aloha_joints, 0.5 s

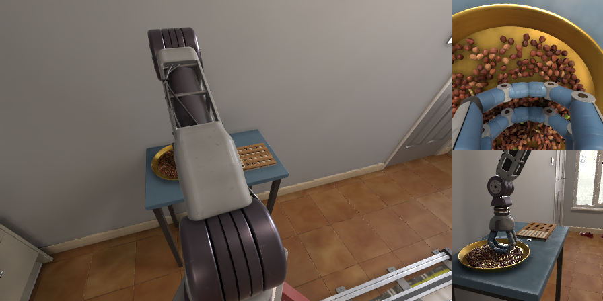R joints 50 62 89 6 29 169, 611 -462 8, 4 4 -100, -71 70 0, 0, tips 18 -4 130, 18 5 130, -18 5 131, -18 -4 130. Torso joints 528. Head -69 42. Camera 173 112 707, 27 -70 -66, -93 -36 0
[0.878, 1.091, 1.546, 0.102, 0.512, 2.953, 0.00, 0.018, -0.004, 0.130, 0.018, 0.005, 0.130, -0.018, 0.005, 0.131, -0.018, -0.004, 0.130, 0.528, -1.198, 0.727]

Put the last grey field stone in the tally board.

[0.878, 1.091, 1.545, 0.101, 0.512, 2.954, 0.06, 0.018, -0.011, 0.131, 0.018, 0.012, 0.131, -0.018, 0.013, 0.131, -0.018, -0.013, 0.130, 0.528, -1.197, 0.728]
